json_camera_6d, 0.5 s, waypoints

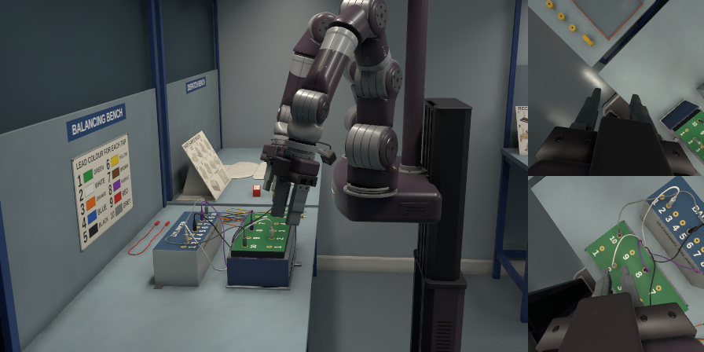R 21 33 1663, -24 95 -17, -84 -12 53, 19. L 44 80 1153, -21 97 13, -48 -22 85, 50. Base. Camera 696, -2 -97 -24
{"right": {"position": [0.021, 0.033, 1.663], "rotation": [-0.489, -0.272, -0.829, -0.838, -0.119, 0.533], "gripper": 0.019}, "left": {"position": [0.044, 0.080, 1.153], "rotation": [-0.854, -0.122, -0.506, -0.475, -0.216, 0.853], "gripper": 0.050}, "base": [0.000, 0.000, 0.000]}

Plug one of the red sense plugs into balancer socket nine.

{"right": {"position": [-0.037, 0.035, 1.646], "rotation": [-0.424, -0.198, -0.884, -0.890, -0.091, 0.447], "gripper": 0.019}, "left": {"position": [0.041, 0.081, 1.153], "rotation": [-0.854, -0.119, -0.506, -0.476, -0.214, 0.853], "gripper": 0.050}, "base": [0.000, 0.000, 0.000]}
